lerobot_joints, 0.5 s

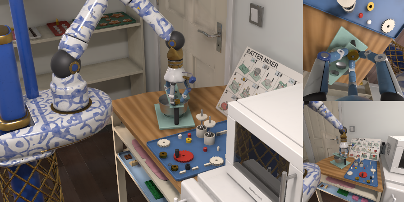R joints -23 36 -47 114 36 45 146, 461 -107 924, -1 -1 -100, -98 19 0, 27, tips 0 -24 147, 13 16 145, -19 5 145. Torso joints 564. Base. Camera -265 -1564 1753, 35 82 -45, 91 -41 -4
{"j1.pos": -23.0, "j2.pos": 36.3, "j3.pos": -47.1, "j4.pos": 114.3, "j5.pos": 36.4, "j6.pos": 45.5, "j7.pos": 145.5, "grip.pos": 19, "thumb_x.pos": 0.0, "thumb_y.pos": -24.1, "thumb_z.pos": 146.6, "index_x.pos": 13.3, "index_y.pos": 16.3, "index_z.pos": 145.0, "middle_x.pos": -18.5, "middle_y.pos": 5.2, "middle_z.pos": 144.6, "t1.pos": 564.4, "forward.pos": 0.0, "left.pos": 0.0, "turn_left.pos": 0.0}

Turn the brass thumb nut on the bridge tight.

{"j1.pos": -22.3, "j2.pos": 36.2, "j3.pos": -46.4, "j4.pos": 114.2, "j5.pos": 35.9, "j6.pos": 45.1, "j7.pos": 143.2, "grip.pos": 21, "thumb_x.pos": 0.0, "thumb_y.pos": -25.8, "thumb_z.pos": 146.2, "index_x.pos": 17.3, "index_y.pos": 17.3, "index_z.pos": 146.0, "middle_x.pos": -17.1, "middle_y.pos": 5.6, "middle_z.pos": 143.0, "t1.pos": 564.4, "forward.pos": 0.0, "left.pos": 0.0, "turn_left.pos": 0.0}
